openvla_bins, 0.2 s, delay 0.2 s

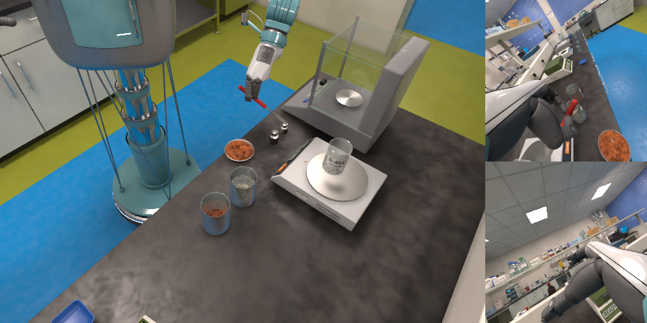R -429 -231 560, 99 8 11, 6 47 -88, 96, tips 15 -12 123, 21 106 124, 4 106 125. L 20 -162 845, -18 65 74, 24 -70 67, 1, tips 18 -34 107, 19 -55 108, 7 -45 63. Camera 780, 4 -64 -76

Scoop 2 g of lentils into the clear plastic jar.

128 128 128 128 128 128 255 128 128 128 128 128 128 128 128 128 105 138 150 127 122 124 1 128 128 128 128 128 128 128 128 128
